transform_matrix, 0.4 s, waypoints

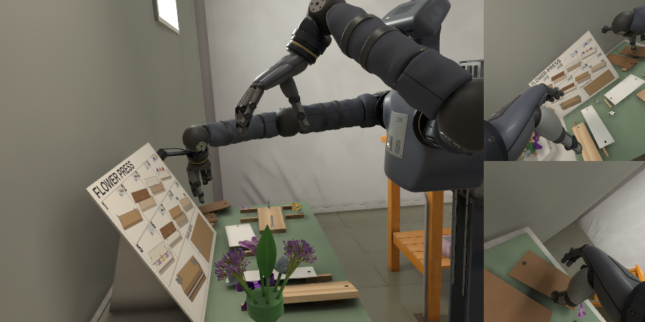R 684 -110 69, -10 -4 -99, 29 -96 0, 61, tips 15 9 124, 24 85 125, 7 85 125, -10 40 66, -21 39 59. L 456 301 321, 0 0 -100, -100 0 0, 96, tips 15 12 123, 21 -106 124, 4 -106 125, -13 -107 122, -28 -104 102. Base. Camera 486 1054 423, 5 -98 -21, -100 -3 -8
right matrix: 0.952 0.289 -0.102 0.684 0.287 -0.957 -0.035 -0.110 -0.107 0.005 -0.994 0.069; gripper: 0.061; thumb: 0.015 0.009 0.124; index: 0.024 0.085 0.125; middle: 0.007 0.085 0.125; ring: -0.010 0.040 0.066; little: -0.021 0.039 0.059
left matrix: 0.001 -1.000 0.001 0.456 -1.000 -0.001 0.000 0.301 0.000 -0.001 -1.000 0.321; gripper: 0.096; thumb: 0.015 0.012 0.123; index: 0.021 -0.106 0.124; middle: 0.004 -0.106 0.125; ring: -0.013 -0.107 0.122; little: -0.028 -0.104 0.102
base: 0.000 0.000 0.000

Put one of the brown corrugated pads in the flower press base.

right matrix: 0.952 0.289 -0.099 0.685 0.287 -0.957 -0.029 -0.107 -0.103 0.000 -0.995 0.034; gripper: 0.062; thumb: 0.015 0.008 0.124; index: 0.024 0.085 0.126
left matrix: 0.001 -1.000 0.002 0.456 -1.000 -0.001 0.000 0.301 0.000 -0.002 -1.000 0.321
